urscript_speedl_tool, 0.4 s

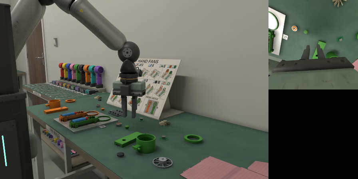R -20 226 749, 0 100 0, 94 0 -34, 24. Base. Camera 304, 0 18 98, 100 1 0

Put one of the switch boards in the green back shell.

speedl(in_tool([-0.010, 0.245, 0.043, 0.01, -0.01, -0.61]), a=5)
rq_move(199)
set_base([0.000, 0.000, 0.000])
